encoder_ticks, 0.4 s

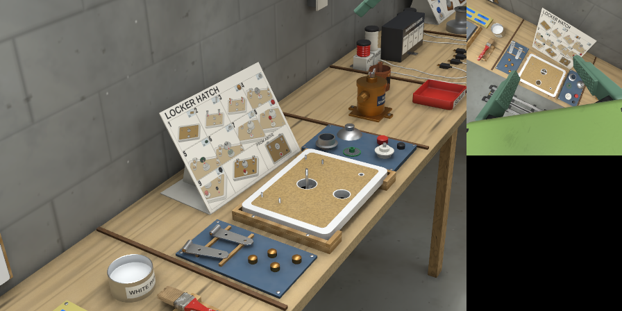R joints -12 -2 112 -40 40 -143, 669 31 569, 63 -28 -72, -11 -96 27, 104. Torso joints 644. Base. Camera 1112 1419 979, -9 -87 -48, -99 14 -7
1910,2021,3324,1596,2498,421,104,644,0,0,2048

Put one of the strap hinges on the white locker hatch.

1898,2107,3360,1432,2435,678,104,644,0,0,2048
